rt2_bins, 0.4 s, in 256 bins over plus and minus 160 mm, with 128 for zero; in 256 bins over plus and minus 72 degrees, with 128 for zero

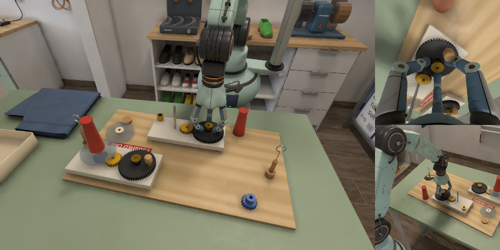R 427 3 896, 1 1 -100, 99 16 1, 34, tips 0 -25 146, 21 13 147, -22 12 147. Base. Camera 924 84 1318, -73 -22 -65, -30 95 1

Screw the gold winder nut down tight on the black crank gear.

0 128 128 128 127 128 218 194 128 128 128 128 127 127 128 128 128 128 128 128
